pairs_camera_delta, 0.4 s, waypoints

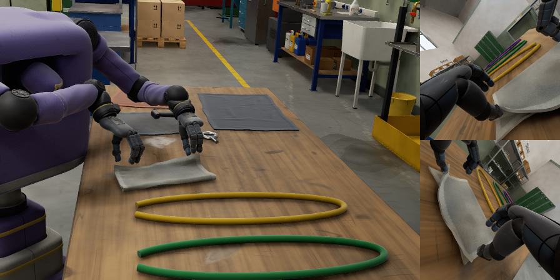R -227 47 1422, 3 99 14, 82 6 -57, 43, tips 16 11 106, 26 70 107, 7 70 107. L -51 26 1498, 16 98 -9, -41 15 90, 43, tips 17 -10 106, 26 -69 107, 7 -69 107. Camera 592, 6 -94 -33

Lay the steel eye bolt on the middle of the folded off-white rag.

R: position x=+1 y=-20 z=-7 rotation rx=-0.1 ry=+0.0 rz=+0.0 grip=-1 thumb thumb_x=+0 thumb_y=-1 thumb_z=+0 index index_x=+0 index_y=+0 index_z=+0 middle middle_x=+0 middle_y=+0 middle_z=+0 | L: position x=+1 y=-20 z=-7 thumb thumb_x=+0 thumb_y=+0 thumb_z=+0 index index_x=+0 index_y=+0 index_z=+0 middle middle_x=+0 middle_y=+0 middle_z=+0
